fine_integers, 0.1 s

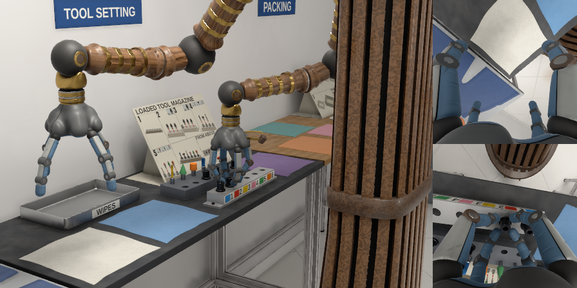R 404 -66 66, 0 0 -100, 58 82 0, 35, tips 0 -27 178, 27 0 179, 0 27 179, -27 0 179. L 438 569 231, 0 0 -100, 0 -100 0, 195, tips 0 110 179, 110 0 179, 0 -110 179, -110 0 179. Base. Camera -584 1523 648, 53 -81 -24, -84 -55 0
40378,-6617,6625,9480,29947,31,3477,0,-2730,17839,2693,23,17887,-15,2707,17859,-2732,-14,17901,43835,56915,23094,31403,0,-35,19540,0,10976,17883,10978,1,17882,-5,-10982,17879,-10983,3,17879,0,0,0

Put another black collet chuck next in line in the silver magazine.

40344,-6553,7770,9486,29948,25,3457,0,-2723,17847,2677,23,17889,-15,2679,17857,-2718,-14,17903,43850,56913,23089,31407,0,-18,19540,0,10976,17883,10977,1,17882,-5,-10982,17879,-10983,3,17879,-1,0,3
